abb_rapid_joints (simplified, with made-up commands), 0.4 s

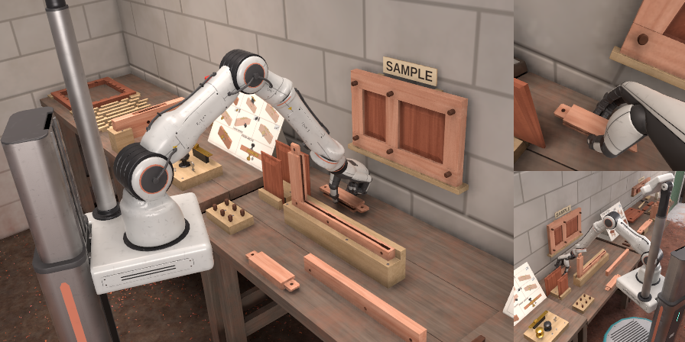R joints -21 55 91 -64 -15 82, 691 337 32, -9 26 -96, 94 35 0, 44, tips 22 34 177, 34 99 178, 9 98 178, -14 57 88, -30 57 79. Torso joints 561. Base. Camera 100 -1293 1044, 16 87 -46, 97 -23 -10
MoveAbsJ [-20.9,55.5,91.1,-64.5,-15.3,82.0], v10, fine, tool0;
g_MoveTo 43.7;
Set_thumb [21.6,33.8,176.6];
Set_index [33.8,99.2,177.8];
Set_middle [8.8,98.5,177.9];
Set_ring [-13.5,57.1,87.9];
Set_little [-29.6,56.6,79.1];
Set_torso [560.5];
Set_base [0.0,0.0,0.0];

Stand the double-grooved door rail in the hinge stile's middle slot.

MoveAbsJ [-15.1,52.5,92.8,-76.9,-22.7,86.9], v150, fine, tool0;
g_MoveTo 29.1;
Set_thumb [24.2,63.7,168.6];
Set_index [32.4,85.3,174.8];
Set_middle [8.1,84.0,172.9];
Set_ring [-13.6,58.0,82.5];
Set_little [-29.6,57.9,74.9];
Set_base [0.0,0.1,0.0];
